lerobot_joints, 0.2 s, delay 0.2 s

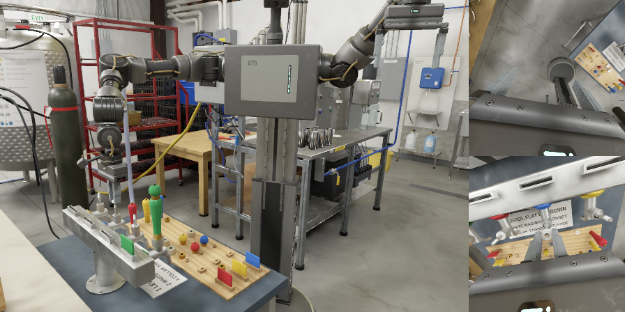R joints 90 44 -119 84 -61 3 -24, 542 -400 243, 0 0 -100, -43 -90 0, 21. L joints -29 147 38 90 -83 47 126, 493 397 671, 0 0 -100, 0 -100 0, 110. Torso joints 919. Base. Camera 1350 267 655, -92 -30 -26, -31 95 1
{"right_j1.pos": 89.8, "right_j2.pos": 43.8, "right_j3.pos": -118.7, "right_j4.pos": 83.8, "right_j5.pos": -61.5, "right_j6.pos": 2.8, "right_j7.pos": -23.8, "right_grip.pos": 19, "left_j1.pos": -28.8, "left_j2.pos": 146.5, "left_j3.pos": 38.0, "left_j4.pos": 89.9, "left_j5.pos": -83.1, "left_j6.pos": 47.0, "left_j7.pos": 126.0, "left_grip.pos": 100, "t1.pos": 919.1, "forward.pos": 0.0, "left.pos": 0.0, "turn_left.pos": 0.0}

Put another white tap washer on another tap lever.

{"right_j1.pos": 88.6, "right_j2.pos": 43.3, "right_j3.pos": -118.7, "right_j4.pos": 82.9, "right_j5.pos": -60.6, "right_j6.pos": 2.4, "right_j7.pos": -24.2, "right_grip.pos": 0, "left_j1.pos": -28.8, "left_j2.pos": 146.5, "left_j3.pos": 38.0, "left_j4.pos": 89.9, "left_j5.pos": -83.1, "left_j6.pos": 47.0, "left_j7.pos": 126.0, "left_grip.pos": 100, "t1.pos": 919.2, "forward.pos": 0.1, "left.pos": 0.0, "turn_left.pos": 0.0}
